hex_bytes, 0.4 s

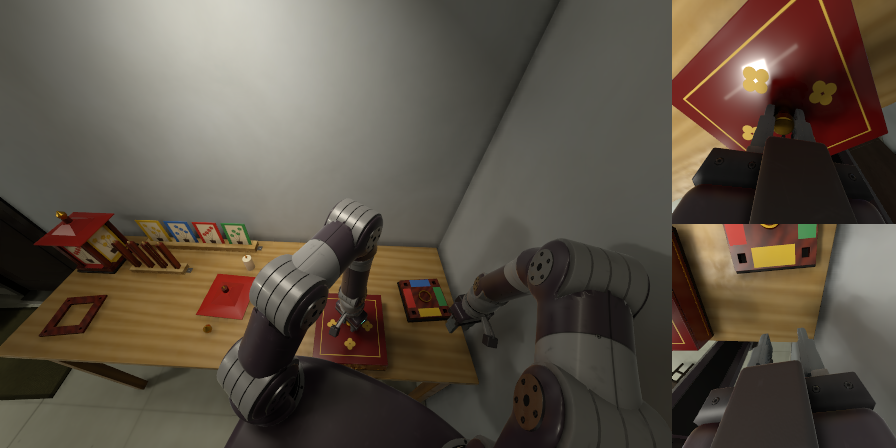R 370 729 281, 0 100 0, 99 0 17, 38. L 48 811 321, 1 100 2, 68 1 -73, 27. Base. Camera 897, 0 71 70, 100 0 0

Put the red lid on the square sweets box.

8008008008008008009887FD8027FF8008008008CE800800800
